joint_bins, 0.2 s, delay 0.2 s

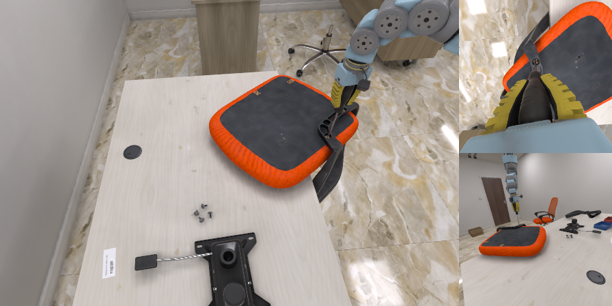R joints 3 21 2 10 2 -34 46, 790 -65 250, 1 1 -100, 79 61 1, 17. Torso joints 428. Base. Camera 839 695 854, 26 -57 -78, -92 -39 -2

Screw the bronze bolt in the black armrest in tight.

128 128 128 128 128 129 128 12 128 128 128 128
